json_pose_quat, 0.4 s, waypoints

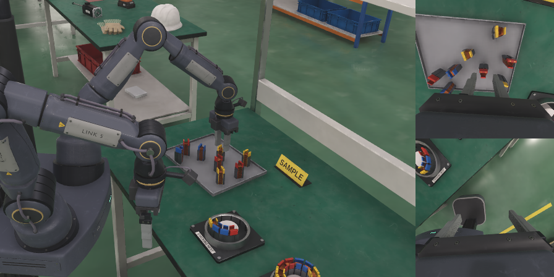R 361 -261 266, 0 0 -100, 0 -100 0, 110. L 515 354 113, 0 -1 -100, 63 -78 0, 37. Base. Camera 501 -1064 980, -2 86 -51, 100 5 4
{"right": {"position": [0.361, -0.261, 0.266], "rotation": [0.000, -1.000, 0.000, 0.001], "gripper": 0.110}, "left": {"position": [0.515, 0.354, 0.113], "rotation": [0.002, 0.944, 0.331, -0.003], "gripper": 0.037}, "base": [0.000, 0.000, 0.000]}

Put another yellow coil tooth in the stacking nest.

{"right": {"position": [0.361, -0.260, 0.266], "rotation": [0.000, -1.000, 0.000, 0.002]}, "left": {"position": [0.517, 0.420, 0.098], "rotation": [0.002, 0.871, 0.492, 0.000]}}
